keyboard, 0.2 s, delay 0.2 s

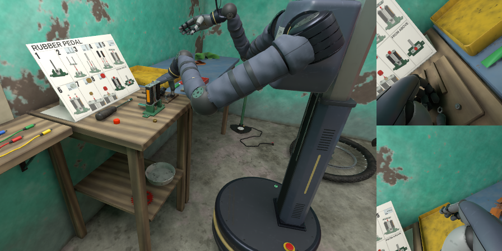R -6 101 1181, -74 57 -36, -48 -7 88, 96, tips 15 -12 123, 21 106 124, 4 106 125, -13 107 122, -28 104 102. L -101 383 984, 0 100 0, 92 0 -40, 11, tips 17 -28 106, 18 -64 107, 6 -43 74, -10 -40 66, -22 -39 59. Base. Camera 1190, 1 48 88, 100 -3 0

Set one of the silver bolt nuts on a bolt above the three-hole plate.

L> x8 thumb 0 -2 -1 index 1 2 -1 middle 0 0 -2 ring 0 0 -1 little 1 -1 -1
